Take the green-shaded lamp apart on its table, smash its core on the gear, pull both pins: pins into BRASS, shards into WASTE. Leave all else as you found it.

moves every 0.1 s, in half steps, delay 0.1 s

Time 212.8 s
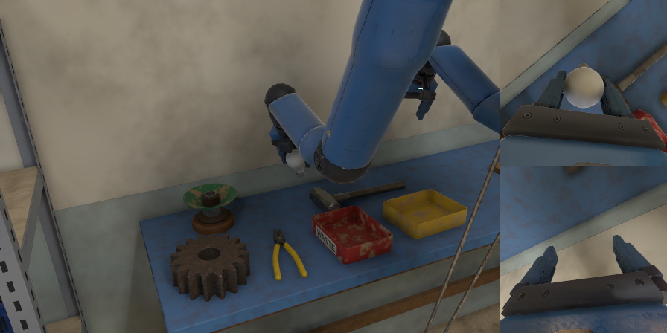C523 R601596549485591539401489489094e635575457 L526618530521587544587503452059e534572427

R500500500 L599526547520504487500
L599528547520504487500
L600528545518504487500
L599534544516502486500
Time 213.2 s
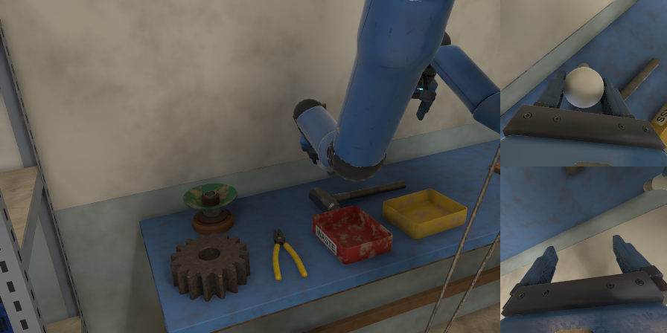C523 R601596549485591539401489489094e635575457 L549624540531578555586502449059e540572429

L588540539515500487500
L551536523
L513530504504500497500
L495526493
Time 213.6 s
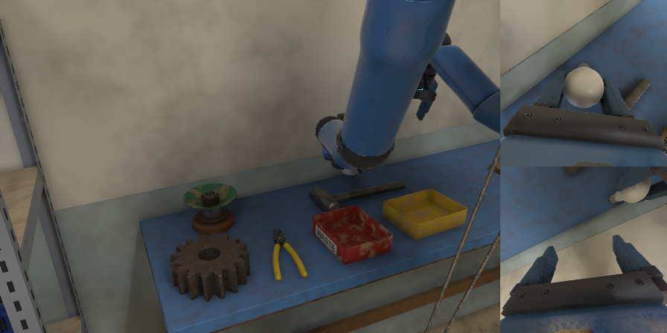C523 R601596549485591539401489489094e635575457 L564632547536571561586500448059e545569434

L489528486
L489528486500500500507
L493526488
L495520491
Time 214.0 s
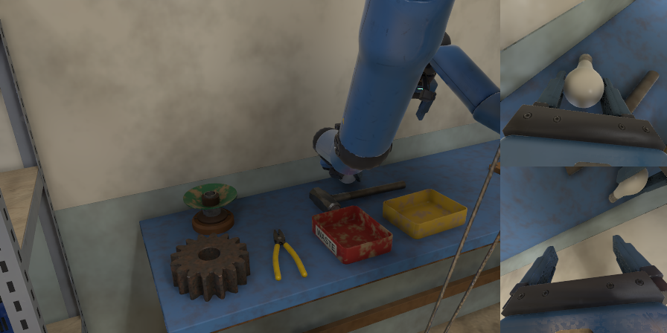C523 R601596549485591539401489489094e635575457 L562638544537570561586500448059e544569434

L496514494
L497506496
hold
hold
